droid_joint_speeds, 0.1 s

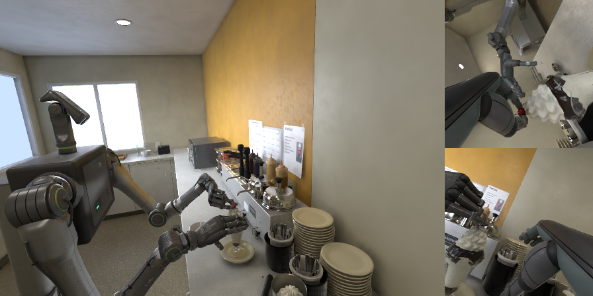R joints 6 2 129 13 -50 4, 634 -191 213, 72 27 -64, 67 -3 74, 114, tips 18 -13 147, 25 124 148, 5 125 149, -15 125 145, -33 123 122. L joints 33 -2 96 -107 77 50, 686 -52 259, 72 -67 -18, 67 74 -6, 6, tips 18 -39 148, 18 -73 149, 8 -52 81, -11 -49 72, -25 -48 66. Torso joints 840. Camera 448 -906 712, 23 95 -20, 97 -25 -6

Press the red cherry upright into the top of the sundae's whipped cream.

[0.00, 0.00, 0.00, 0.00, 0.00, 0.00, 0.00, 0.000, 0.000, 0.000, 0.000, 0.000, 0.000, 0.000, 0.000, 0.000, 0.000, 0.000, 0.000, 0.000, 0.000, 0.000, -0.01, -0.01, -0.02, 0.00, 0.00, -0.03, 1.00, 0.000, 0.000, 0.000, 0.000, 0.000, 0.000, 0.000, 0.000, 0.000, 0.000, 0.000, 0.000, 0.000, 0.000, 0.000, 0.000]
